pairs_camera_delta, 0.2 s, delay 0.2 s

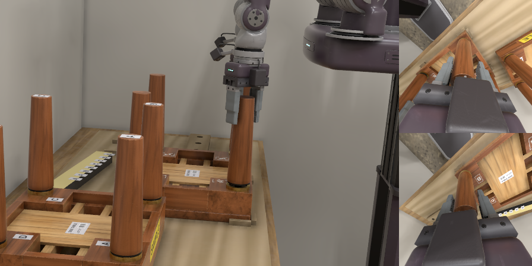R 117 -103 1787, -6 97 23, -49 17 -85, 56. L 97 -35 1498, -8 97 21, -77 8 -63, 56. Base. Camera 1391, 6 -97 -22

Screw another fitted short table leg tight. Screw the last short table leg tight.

R: position x=+0 y=+1 z=+0 rotation rx=+2.0 ry=-38.0 rz=-8.8 grip=-26 | L: position x=+0 y=+1 z=+0 rotation rx=+2.7 ry=-38.3 rz=-8.4 grip=-26 | base forward=+0 left=+0 turn_left=+0.0
